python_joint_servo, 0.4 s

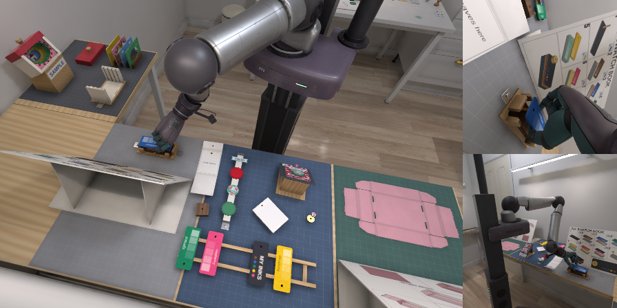R joints 14 90 -33 115 -15 -80 -20, 367 -289 908, 23 -59 -77, 94 33 2, 26, tips 15 18 125, 15 74 125, 6 44 63, -10 42 56, -22 42 50. Torso joints 928. Base. Camera 712 165 1644, -50 -24 -83, -49 87 4
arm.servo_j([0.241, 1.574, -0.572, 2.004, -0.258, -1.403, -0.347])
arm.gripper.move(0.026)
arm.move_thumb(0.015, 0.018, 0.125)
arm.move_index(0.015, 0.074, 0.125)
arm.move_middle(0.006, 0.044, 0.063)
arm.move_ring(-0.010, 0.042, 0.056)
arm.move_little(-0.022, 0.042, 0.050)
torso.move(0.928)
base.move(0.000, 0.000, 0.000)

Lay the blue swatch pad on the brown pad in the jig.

arm.servo_j([0.244, 1.581, -0.569, 1.996, -0.254, -1.403, -0.349])
arm.gripper.move(0.011)
arm.move_thumb(0.016, 0.029, 0.123)
arm.move_index(0.016, 0.064, 0.124)
arm.move_ring(-0.010, 0.042, 0.057)
arm.move_little(-0.021, 0.042, 0.050)
